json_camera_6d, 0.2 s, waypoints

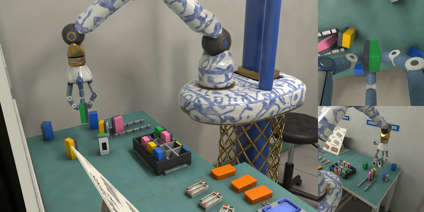R -277 -6 1121, 4 92 38, -97 -6 25, 30, tips 0 -22 146, 20 12 146, -20 11 145. Base. Camera 553, -4 -92 -38
{"arm": {"position": [-0.277, -0.006, 1.121], "rotation": [-0.253, 0.378, -0.891, -0.967, -0.064, 0.248], "gripper": 0.030, "thumb": [0.000, -0.022, 0.146], "index": [0.020, 0.012, 0.146], "middle": [-0.020, 0.011, 0.145]}, "base": [0.000, 0.000, 0.000]}

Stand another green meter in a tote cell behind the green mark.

{"arm": {"position": [-0.225, -0.009, 1.090], "rotation": [-0.198, 0.389, -0.900, -0.979, -0.038, 0.199], "gripper": 0.015, "thumb": [0.000, -0.012, 0.141], "index": [0.006, 0.004, 0.139], "middle": [-0.006, 0.004, 0.139]}, "base": [0.000, 0.000, 0.000]}
